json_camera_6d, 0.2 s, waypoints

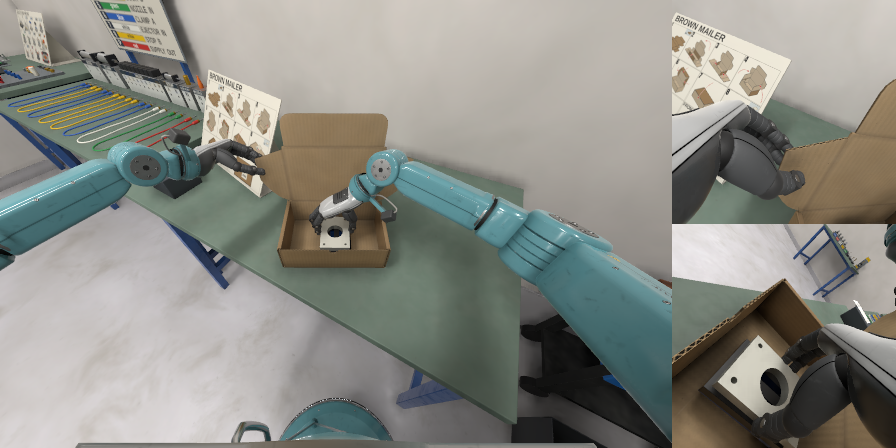R -2 14 593, 0 59 81, -100 0 0, 69, tips 15 5 125, 21 89 125, 4 89 126. L -183 -138 538, 84 27 48, 14 74 -66, 19, tips 15 -30 124, 21 -64 126, 4 -64 125. Base. Head 0 49. Camera 1302, 0 -66 -75
{"right": {"position": [-0.002, 0.014, 0.593], "rotation": [-0.003, 0.807, -0.590, -1.000, -0.004, -0.001], "gripper": 0.069, "thumb": [0.015, 0.005, 0.125], "index": [0.021, 0.089, 0.125], "middle": [0.004, 0.089, 0.126]}, "left": {"position": [-0.183, -0.138, 0.538], "rotation": [0.528, -0.616, -0.584, 0.138, 0.741, -0.657], "gripper": 0.019, "thumb": [0.015, -0.030, 0.124], "index": [0.021, -0.064, 0.126], "middle": [0.004, -0.064, 0.125]}, "base": [0.000, 0.000, 0.000], "head": [0.001, 0.850]}

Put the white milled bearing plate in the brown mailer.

{"right": {"position": [-0.002, 0.018, 0.597], "rotation": [-0.003, 0.805, -0.593, -1.000, -0.003, 0.000], "gripper": 0.054, "thumb": [0.018, 0.042, 0.119], "index": [0.021, 0.064, 0.123], "middle": [0.004, 0.076, 0.124]}, "left": {"position": [-0.174, -0.138, 0.538], "rotation": [0.528, -0.617, -0.583, 0.139, 0.740, -0.658], "gripper": 0.010, "thumb": [0.015, -0.034, 0.124], "index": [0.021, -0.058, 0.126], "middle": [0.004, -0.059, 0.125]}, "base": [0.000, 0.000, 0.000], "head": [0.001, 0.850]}
